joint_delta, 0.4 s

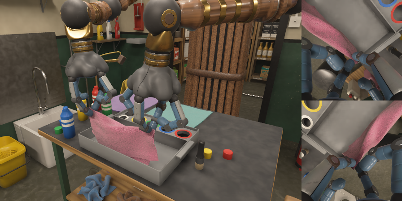R joints 21 61 -74 61 63 -84 36, 827 -95 158, 0 12 -99, 100 0 0, 1, tips 0 1 172, 34 0 132, 1 21 181, -34 0 132. L joints 24 65 -83 61 70 -80 36, 825 117 151, 0 -12 -99, -100 1 0, 0, tips 0 16 182, 35 0 132, 0 -3 172, -34 0 132. Torso joints 503. Base. Camera 1231 398 428, -77 -52 -37, -56 83 0

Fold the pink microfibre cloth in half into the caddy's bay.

R501498500500498501500499t500503498i500500501m499487494r500500501 L503494498505496502502500t500488494i500500500m500507496r500500501 B500500500
